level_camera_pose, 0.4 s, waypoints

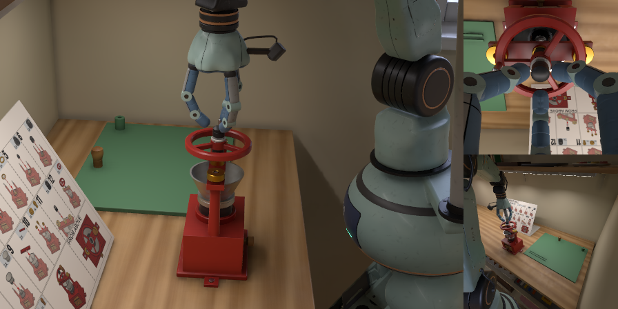R -4 429 1012, 3 100 0, -52 1 -85, 26, tips 0 -21 147, 18 10 147, -18 10 147. Base. Camera 692, 2 44 90, 100 -4 0
R499607503503600500448501415026t500500500i500500500m500500500 B500500500

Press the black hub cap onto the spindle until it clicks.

R500606503501600501448501415026t500499500
